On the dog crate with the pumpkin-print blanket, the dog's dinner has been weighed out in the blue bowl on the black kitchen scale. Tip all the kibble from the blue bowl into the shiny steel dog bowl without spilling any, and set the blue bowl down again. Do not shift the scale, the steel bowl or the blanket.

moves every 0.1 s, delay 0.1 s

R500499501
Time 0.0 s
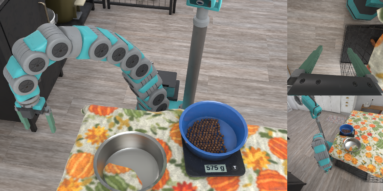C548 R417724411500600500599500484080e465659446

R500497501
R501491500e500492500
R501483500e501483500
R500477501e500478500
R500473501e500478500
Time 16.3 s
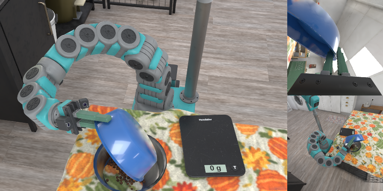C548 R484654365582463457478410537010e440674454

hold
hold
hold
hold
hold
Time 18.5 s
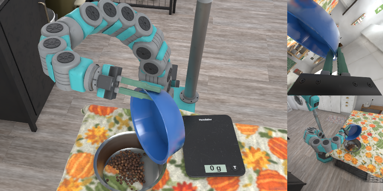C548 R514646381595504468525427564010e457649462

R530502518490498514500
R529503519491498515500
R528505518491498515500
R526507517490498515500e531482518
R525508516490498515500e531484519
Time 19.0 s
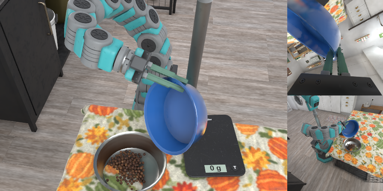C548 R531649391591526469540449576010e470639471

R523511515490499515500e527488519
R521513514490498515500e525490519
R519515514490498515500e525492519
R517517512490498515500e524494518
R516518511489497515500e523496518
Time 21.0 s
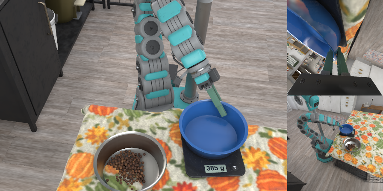C548 R567700408550567445534544583010e516641505

hold
hold
hold
hold
hold
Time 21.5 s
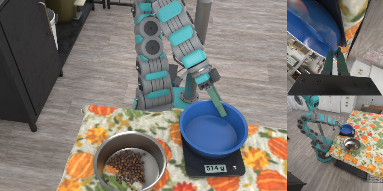C548 R567700408550567445534544583010e516641505

hold
hold
hold
hold
hold
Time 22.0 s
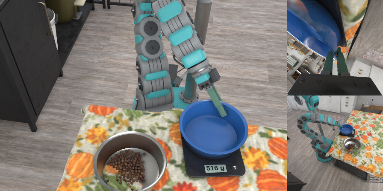C548 R567700408550567445534544583010e516641505

hold
hold
hold
hold
hold
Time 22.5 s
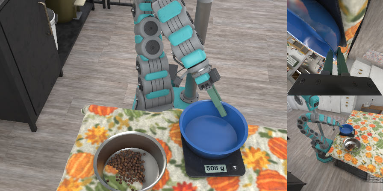C548 R567700408550567445534544583010e516641505

hold
hold
hold
hold
hold
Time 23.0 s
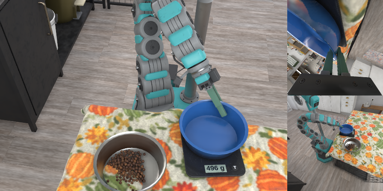C548 R567700408550567445534543583010e516641505

hold
hold
hold
hold
hold
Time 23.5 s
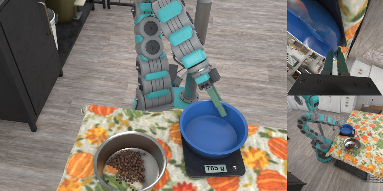C548 R567700408550567445534543583010e516641505

hold
R499501499501500500532
hold
hold
hold
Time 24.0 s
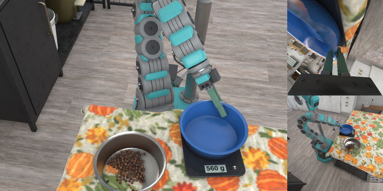C548 R567700408550567445534544583014e517641505

R499499500500500500500
hold
hold
R499500499
R498498500
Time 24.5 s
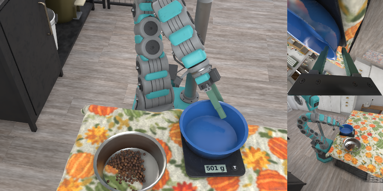C548 R567700409550567445534544583042e517641505

R495494504
R491488509
R486480514
R482474518
R480472520
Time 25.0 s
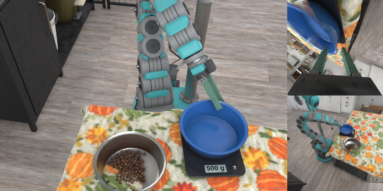C548 R562693414550567444534544583042e516641511

R480470519
R481470518
R484475516
R489482510
R493491505
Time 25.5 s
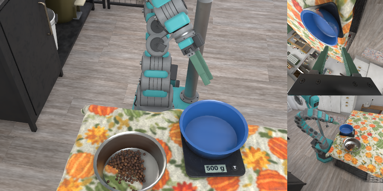C548 R553678424549567444534544583042e514640522

R496497501
hold
hold
hold
hold
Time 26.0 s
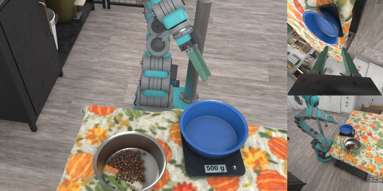C548 R552676425550567445534544583042e513639523

hold
R499500498
R498500498
hold
R499500499
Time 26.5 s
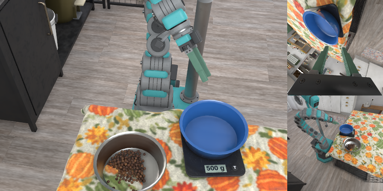C548 R551677424550567445534543583042e513639523

hold
hold
hold
hold
hold
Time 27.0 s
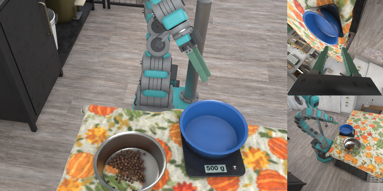C548 R551677424550567445534544583042e513639522

hold
hold
hold
hold
hold
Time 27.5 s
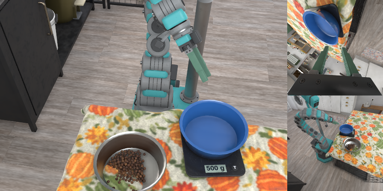C548 R551677424550567445534544583042e513639522

done
